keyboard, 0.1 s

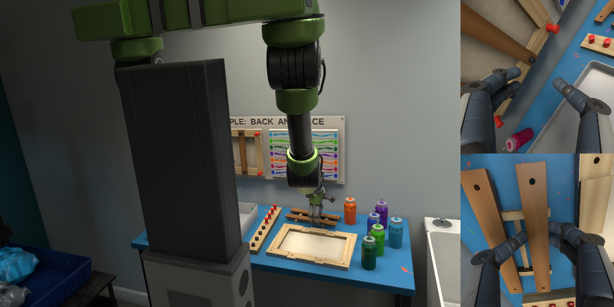R 306 780 1379, 0 100 0, -52 0 -85, 25, tips 0 -20 144, 12 22 146, -12 22 146. L -46 562 1548, 52 64 56, 14 59 -80, 46, tips 0 32 145, 12 -31 147, -12 -31 147. Base. Camera 805, -3 30 95, 100 10 0

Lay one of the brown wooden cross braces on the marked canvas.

R> r8 s1 e1 x16
